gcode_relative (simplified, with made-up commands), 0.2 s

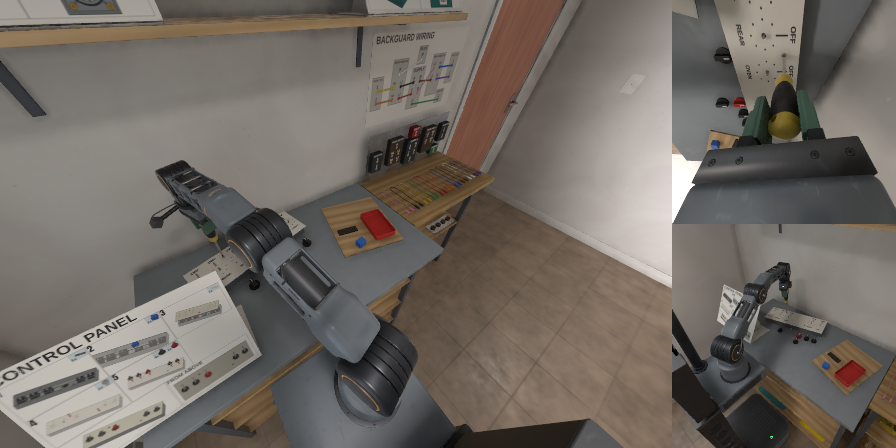R 661 199 238, 6 2 -100, 89 46 6, 32. Base. Camera 7 122 750, 59 -39 -71, -54 -84 0

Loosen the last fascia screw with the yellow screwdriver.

G91 G1 X-1.0 Y-0.6 Z0.0 A-1.6 B-0.5 C25.5 S22.9
